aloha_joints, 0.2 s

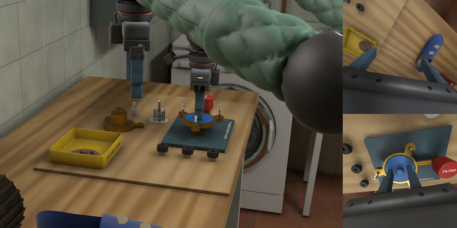R joints -38 114 38 130 103 -76 -111, 571 -359 78, 0 0 -100, -26 -97 0, 34. L joints 107 21 -87 92 -75 98 -108, 764 -57 247, 0 0 -100, 0 100 0, 110. Torso joints 564. Camera 854 987 553, -15 -93 -33, -99 14 4
[1.861, 0.371, -1.526, 1.599, -1.300, 1.708, -1.889, 1.00, -0.672, 1.993, 0.669, 2.271, 1.789, -1.324, -1.944, 0.31, 0.564]

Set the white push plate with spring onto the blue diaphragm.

[1.861, 0.371, -1.526, 1.599, -1.301, 1.708, -1.889, 1.00, -0.652, 1.993, 0.675, 2.267, 1.809, -1.340, -1.951, 0.31, 0.564]
